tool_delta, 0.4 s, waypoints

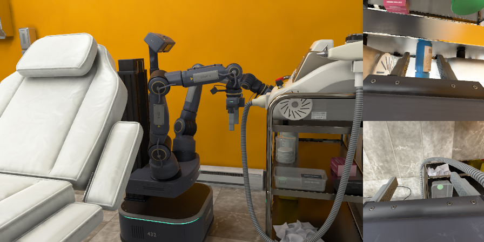R 210 308 1300, 0 100 0, 31 0 95, 110. L 533 284 1637, 82 53 -19, 23 0 97, 56. Camera 1050, -1 21 98, 100 5 0

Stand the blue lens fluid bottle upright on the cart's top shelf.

R500500500500500500500 L500500433499500500500
